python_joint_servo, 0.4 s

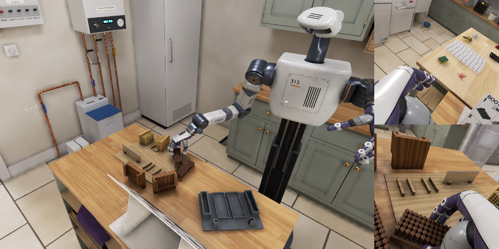R joints -30 13 34 115 14 -48 39, 342 -511 50, 32 7 -95, 57 -81 14, 39, tips 15 19 125, 23 73 126, 6 73 126, -10 40 66, -21 39 59. L joints 78 56 -51 137 55 -89 134, 505 140 494, 46 -68 -57, -76 -63 15, 96, tips 15 12 123, 21 -106 124, 4 -106 125, -13 -107 122, -28 -104 102. Torso joints 880. Base. Camera 1189 -3 867, -75 -40 -53, -49 87 3
right.servo_j([-0.523, 0.219, 0.599, 2.011, 0.252, -0.844, 0.687])
right.gripper.move(0.039)
right.move_thumb(0.015, 0.019, 0.125)
right.move_index(0.023, 0.073, 0.126)
right.move_middle(0.006, 0.073, 0.126)
right.move_ring(-0.010, 0.040, 0.066)
right.move_little(-0.021, 0.039, 0.059)
left.servo_j([1.367, 0.971, -0.899, 2.385, 0.953, -1.546, 2.340])
left.gripper.move(0.096)
left.move_thumb(0.015, 0.012, 0.123)
left.move_index(0.021, -0.106, 0.124)
left.move_middle(0.004, -0.106, 0.125)
left.move_ring(-0.013, -0.107, 0.122)
left.move_little(-0.028, -0.104, 0.102)
torso.move(0.880)
base.move(0.000, 0.000, 0.000)

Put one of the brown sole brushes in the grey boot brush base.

right.servo_j([-0.526, 0.224, 0.606, 2.032, 0.257, -0.865, 0.690])
right.gripper.move(0.021)
right.move_thumb(0.018, 0.051, 0.115)
right.move_index(0.022, 0.056, 0.121)
right.move_middle(0.005, 0.057, 0.120)
right.move_ring(-0.010, 0.040, 0.061)
right.move_little(-0.020, 0.039, 0.056)
